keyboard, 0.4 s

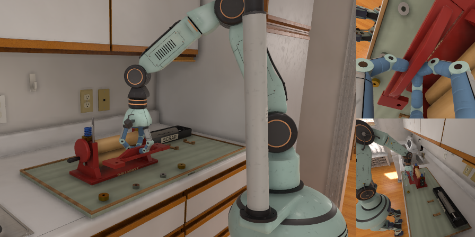R -124 323 975, 0 100 -1, -76 1 65, 8, tips 0 -20 133, 7 6 132, -4 6 132. Base. Camera 426, 1 21 98, 100 -4 0

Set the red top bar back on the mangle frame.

> a7 r84 w6 x8
